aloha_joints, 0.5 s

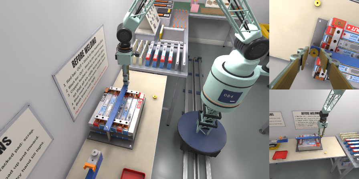R joints 74 41 106 0 33 8, 240 -727 182, 0 0 -100, 99 15 0, 39. Torso joints 224. Camera 1043 -472 904, -70 -17 -70, -24 97 0
[1.289, 0.722, 1.845, -0.004, 0.573, 0.139, 0.22, 0.224]

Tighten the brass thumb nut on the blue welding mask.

[1.289, 0.721, 1.846, -0.001, 0.572, -0.675, 0.22, 0.224]
